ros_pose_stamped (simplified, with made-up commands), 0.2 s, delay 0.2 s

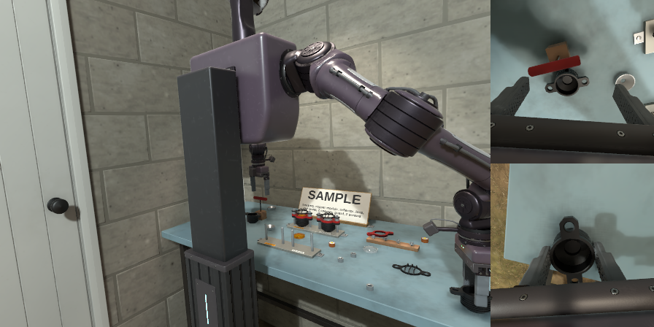R 178 -532 39, 0 0 -100, 93 37 0, 54. L 434 287 149, 0 0 -100, -32 -95 0, 110. Base. Camera -604 -562 439, 74 66 -11, 66 -75 -7
right_pose: {position: {x: 0.1781, y: -0.5319, z: 0.0387}, orientation: {x: -0.562, y: -0.827, z: 0.000, w: 0.002}}
right_gripper: {position: 0.0540}
left_pose: {position: {x: 0.4342, y: 0.2869, z: 0.1487}, orientation: {x: 0.986, y: -0.164, z: 0.000, w: 0.002}}
left_gripper: {position: 0.1100}
base: {forward: 0.0000, left: 0.0000, turn_left: 0.000}

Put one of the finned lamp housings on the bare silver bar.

right_pose: {position: {x: 0.1777, y: -0.5319, z: 0.0511}, orientation: {x: -0.562, y: -0.827, z: 0.000, w: 0.002}}
right_gripper: {position: 0.0500}
left_pose: {position: {x: 0.4342, y: 0.2867, z: 0.1488}, orientation: {x: 0.986, y: -0.164, z: 0.000, w: 0.003}}
base: {forward: 0.0001, left: 0.0000, turn_left: 0.000}
